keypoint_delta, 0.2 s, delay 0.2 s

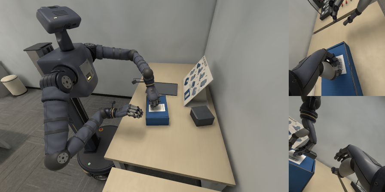R -64 568 542, 84 53 -9, 53 -85 -8, 28, tips 15 25 125, 21 68 125, 4 68 125, -13 68 122, -27 70 109. L 14 618 690, 0 98 18, -28 -17 94, 16, tips 15 -32 124, 21 -62 125, 4 -62 125, -12 -62 122, -27 -65 109. Base. Camera 721, -4 62 79, 100 6 0

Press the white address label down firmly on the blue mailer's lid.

R500500500497504501502496500t500500500i499500500m500500500r500500500l500500500 L490514500499500505501502496t500501499i500499500m500500500l500500500 B500500500
